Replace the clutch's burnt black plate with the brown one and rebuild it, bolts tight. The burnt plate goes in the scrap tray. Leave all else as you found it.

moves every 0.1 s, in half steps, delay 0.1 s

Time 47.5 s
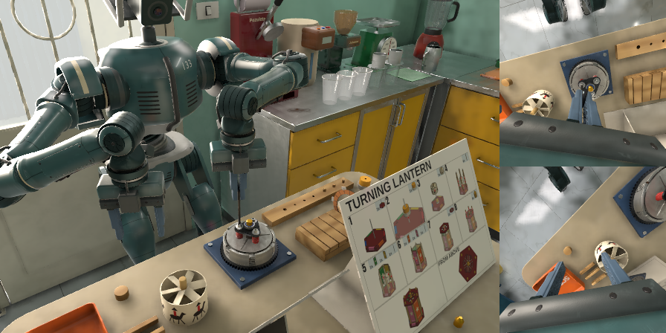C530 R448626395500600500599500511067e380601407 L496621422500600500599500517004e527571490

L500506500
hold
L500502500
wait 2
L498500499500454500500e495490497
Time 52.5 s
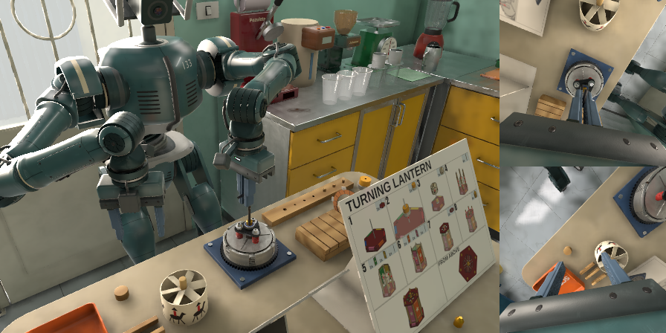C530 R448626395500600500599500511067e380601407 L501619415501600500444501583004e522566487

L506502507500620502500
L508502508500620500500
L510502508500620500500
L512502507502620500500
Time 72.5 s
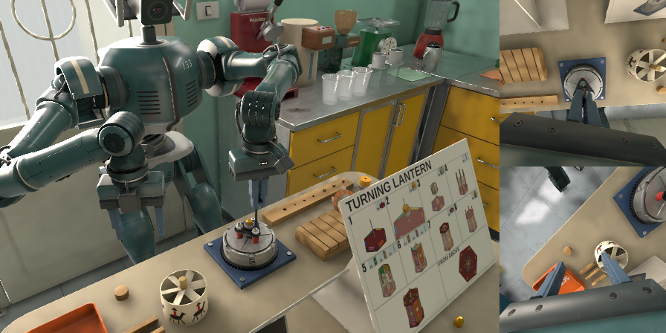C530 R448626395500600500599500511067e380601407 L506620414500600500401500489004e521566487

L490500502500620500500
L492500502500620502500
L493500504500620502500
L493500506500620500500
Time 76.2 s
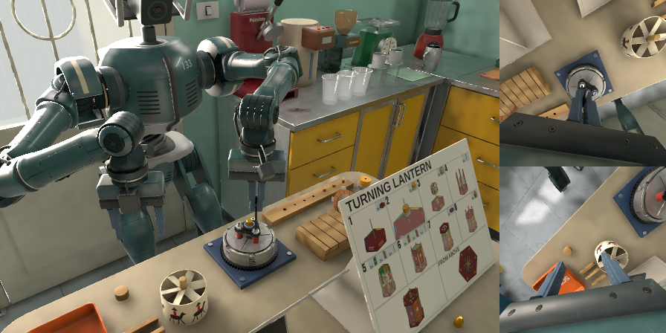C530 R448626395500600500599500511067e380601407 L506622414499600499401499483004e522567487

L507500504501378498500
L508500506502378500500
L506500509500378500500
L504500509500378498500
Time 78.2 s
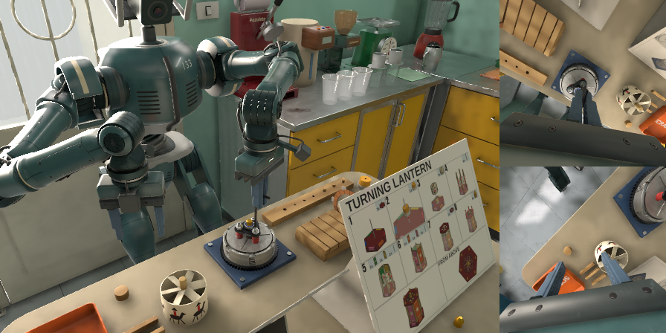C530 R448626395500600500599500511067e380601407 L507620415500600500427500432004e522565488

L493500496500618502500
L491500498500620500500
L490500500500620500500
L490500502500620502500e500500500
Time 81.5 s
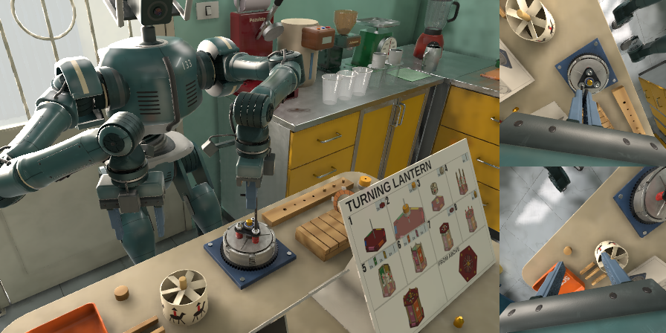C530 R448626395500600500599500511067e380601407 L503621416499600500492500600004e524570488

L504500493501388498500
L507500494501388498500
L507500496501386498500
L508500498500386500500
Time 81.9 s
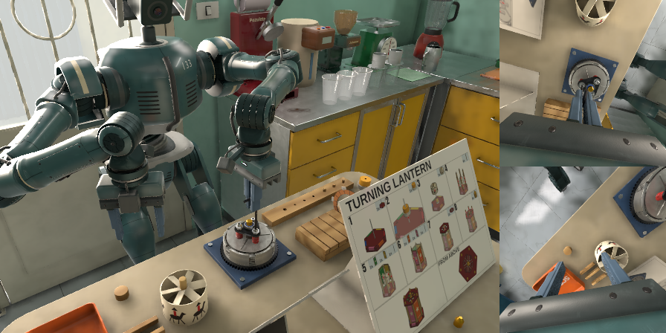C530 R448626395500600500599500511067e380601407 L504621414500600500421500562005e522569487

L508500498500388500500
L508500500500388498500
L508500500501388498500
L509500502502388500500
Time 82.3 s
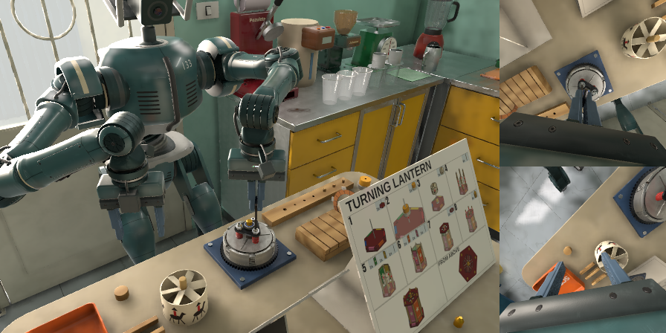C530 R448626395500600500599500511067e380601407 L506621414500600500401500484004e522567487

L507500504500388500500
L508500506500388498500e501480506
L506500507501386498500e500482508
L504500507502386500500e501488506
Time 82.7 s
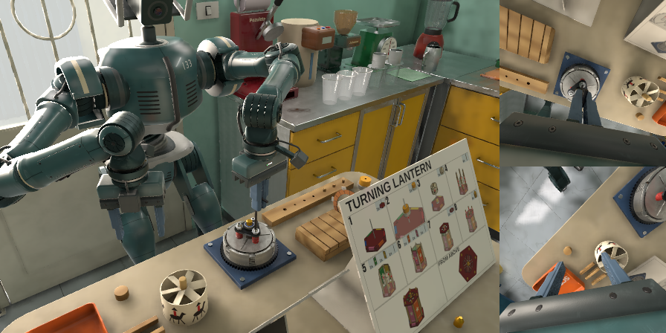C530 R448626395500600500599500511067e380601407 L507621415500600500445500417004e523565488

L504500509500386500500e504484507
L502500510500386498500e504486507
L500500510501388498500e499486504
L498500509502388500500
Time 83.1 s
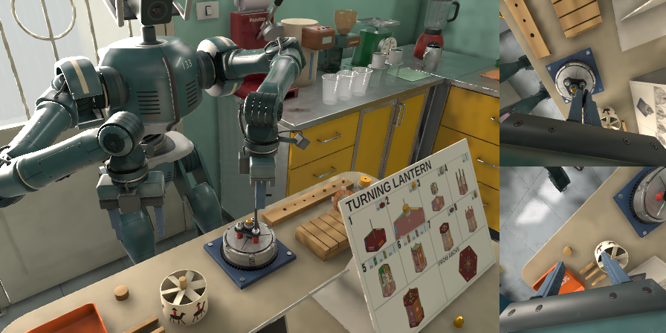C530 R448626395500600500599500511067e380601407 L508621417500600499524499403004e523562490

L496500507502388500500
L496500507502396500500
L499492504
L500484502500498500500
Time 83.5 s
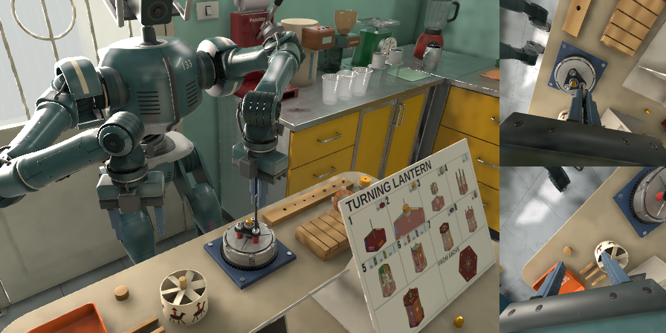C530 R448626395500600500599500511067e380601407 L507621418500600500579500438004e523559490

L504484501500554500500
L506492500500592500500
L506498500500610500500
L504500499500612500500
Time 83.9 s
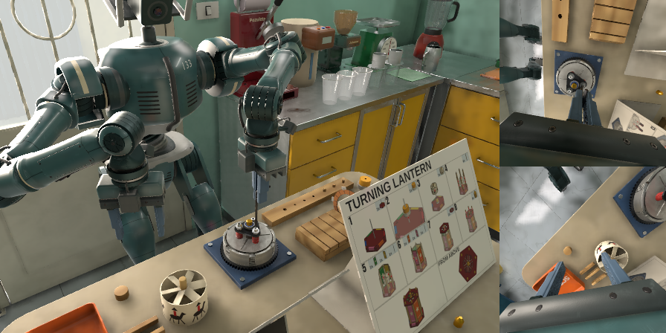C530 R448626395500600500599500511067e380601407 L508619418500600500533500406004e524560491

L502500500500612500500
L500498500500612502500
L498498500500612502500
L498500500500612500500
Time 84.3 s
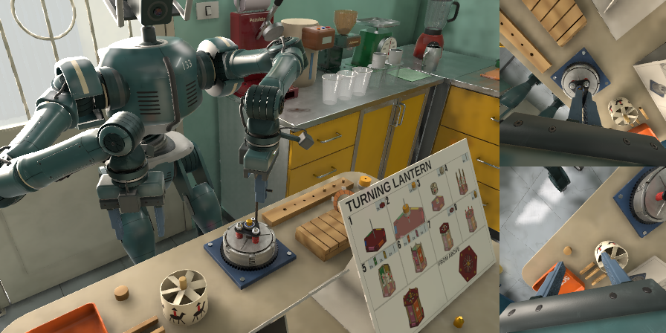C530 R448626395500600500599500511067e380601407 L508618418500600500454500411004e525563491

L494500501500612500500
L492500502500612500500
L493500504500612500500
L491500506500612500500e505502503
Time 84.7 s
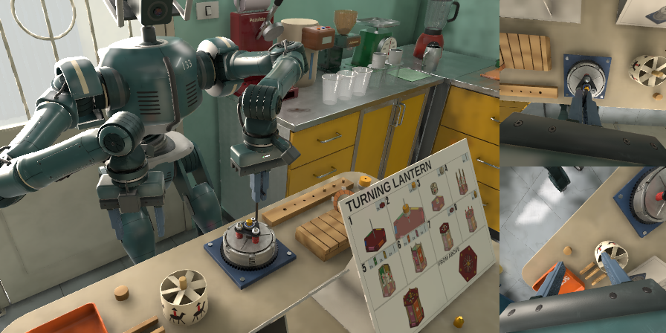C530 R448626395500600500599500511067e380601407 L507618419500600500404500473004e526565490

L490500509500612502500e505500503
L492500508500612502500
L492500510500612502500
L491502513500612500500
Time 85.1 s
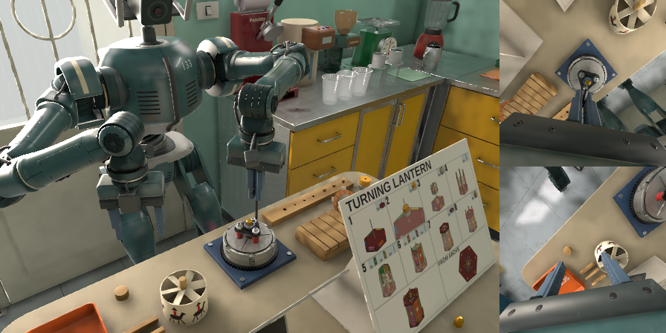C530 R448626395500600500599500511067e380601407 L505618420500600500415500553004e528566491

L491502513500612500500
L493502514500612500500
L494500516500612502500
L494502516500612502500
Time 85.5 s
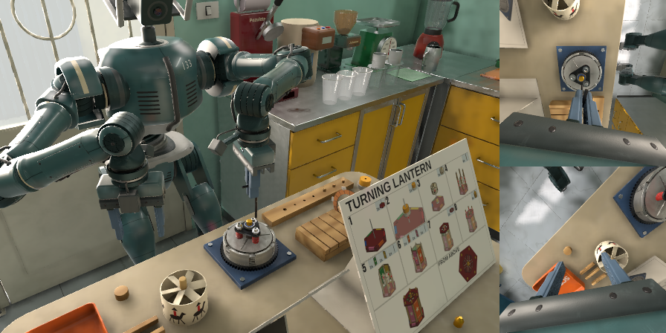C530 R448626395500600500599500511067e380601407 L503619424500600500481500598004e530568493

L496502516502612500500
L498502515500612500500
L500502515500612502500
L501502514500606502500
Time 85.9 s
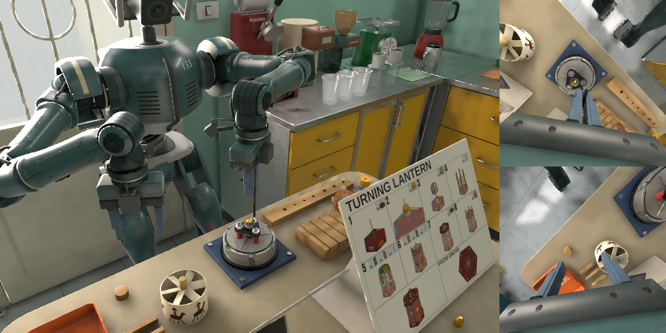C530 R448626395500600500599500511067e380601407 L503619427500600500559500581004e533570495

L502502508500568500500
L500500502
hold
hold
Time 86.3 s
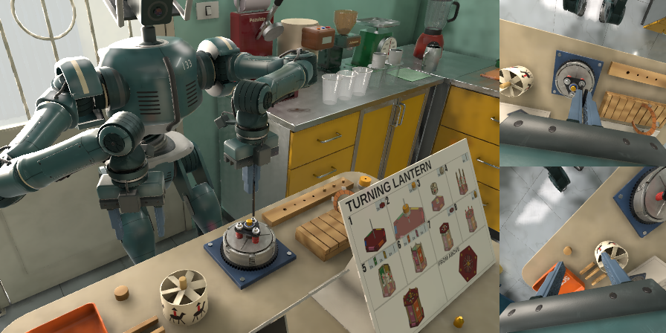C530 R448626395500600500599500511067e380601407 L503619428500600500580500560004e534571495

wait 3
L500504500
L500510500
L500510500
L500506500
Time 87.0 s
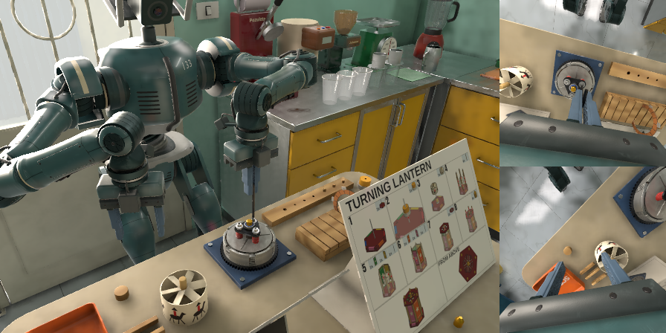C530 R448626395500600500599500511067e380601407 L503621428500600500580500560004e534572495

L498506500
L500506500e497494497
L500506500
L500506500
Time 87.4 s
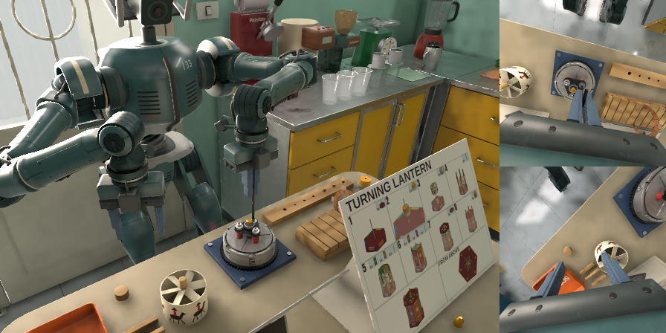C530 R448626395500600500599500511067e380601407 L503622428500600500580500560004e534571495

hold
hold
L498500499502484500500
L498500499502466500500
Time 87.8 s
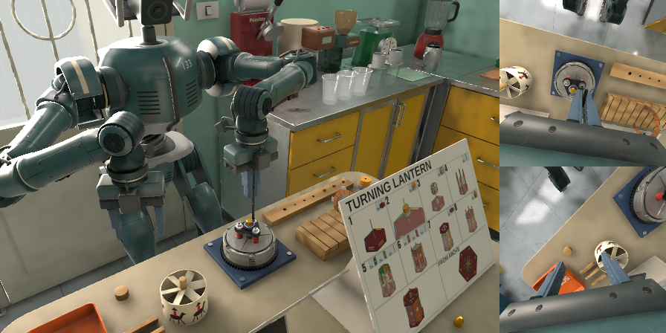C530 R448626395500600500599500511067e380601407 L503622428500600500577500564004e534571495

L497500497500452500500
L497500497500444500500
L497500497500432500500
L499500496500420500500
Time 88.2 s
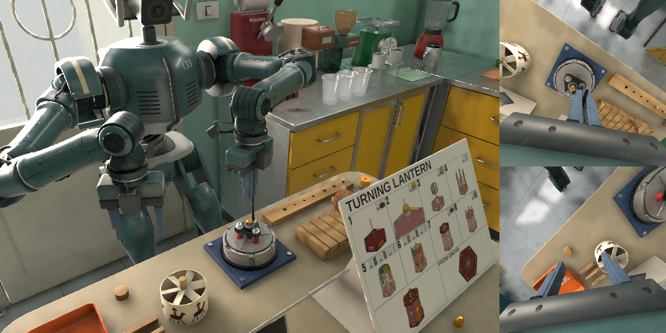C530 R448626395500600500599500511067e380601407 L502622427500600500546500589005e533571494

L499500494500406500500
L500500494500392498500
L502500493501386498500
L504500493502386500500
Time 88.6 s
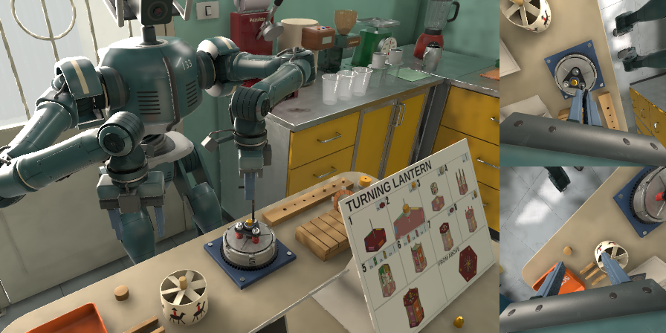C530 R448626395500600500599500511067e380601407 L502622425500600500473500596004e532569494

L505500495501386498500
L507500496500384498500e493482498
L507500496500384498500
L510500498500386500500
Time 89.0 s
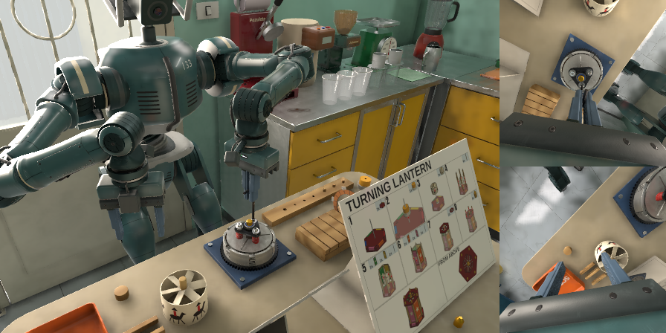C530 R448626395500600500599500511067e380601407 L503622424500600499410500544004e530567493

L508502500502386500500
L509500502502386500500
L507500504501386498500
L507500504500386498500
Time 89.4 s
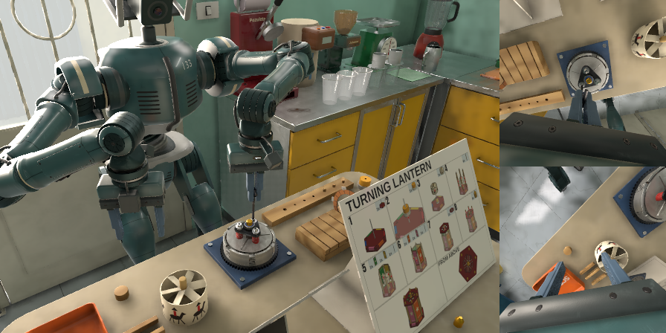C530 R448626395500600500599500511067e380601407 L505622424500600500407500463004e530565494

L508500506500384500500
L506500507500384500500
L504500509502386500500
L502500510501386498500e495478505
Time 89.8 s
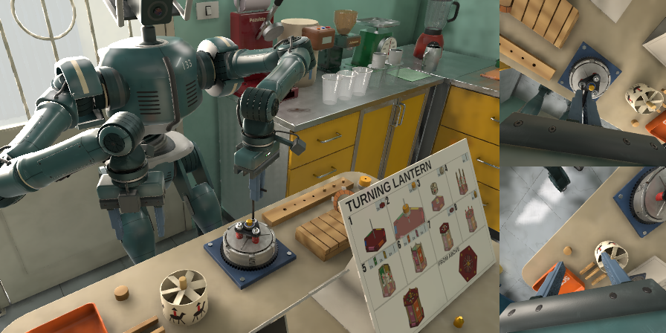C530 R448626395500600500599500511067e380601407 L506622425500600499466499406004e531562495

L502500510501386498500e493474504
L500502508501384498500
L498502509502384500500
L498500509502394500500
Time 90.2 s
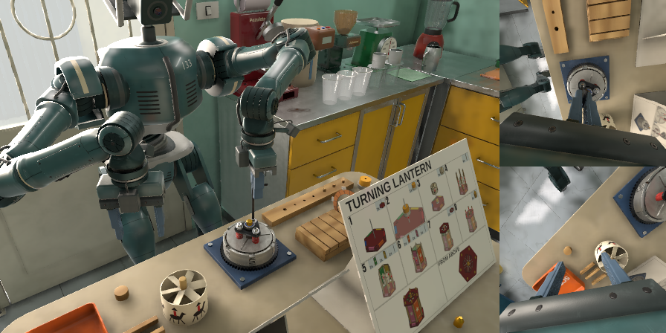C530 R448626395500600500599500511067e380601407 L506622427500600500547500412004e530557497

L499494504
L500488500502500500500
L501486498500558500500
L502492493500598500500
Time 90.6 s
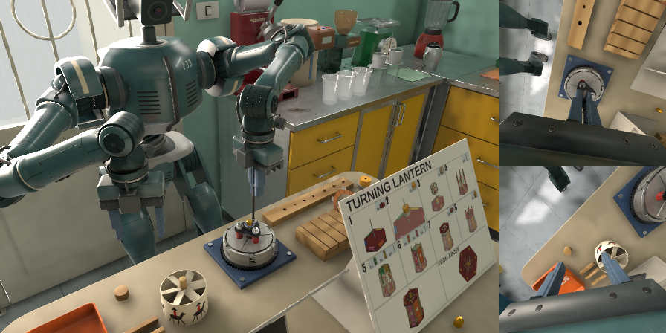C530 R448626395500600500599500511067e380601407 L506620427500600500554500416004e529556497

L504500491500616500500
L500502490500618502500
L500500492500618502500
L496500493500620500500
